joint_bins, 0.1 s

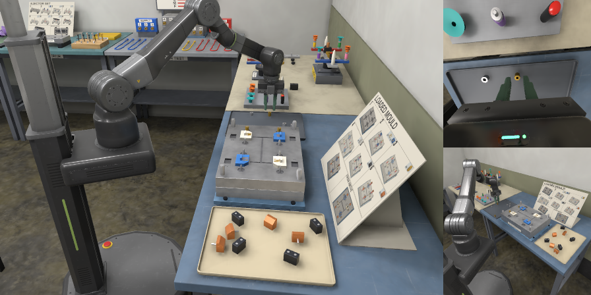R joints -21 67 50 0 63 -46, 715 179 43, 0 0 -100, 92 -40 0, 26. Torso joints 505. Base. Camera 104 -1207 687, 23 84 -49, 96 -28 -2

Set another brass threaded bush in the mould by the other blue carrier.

128 128 129 128 128 128 60 128 128 128 128
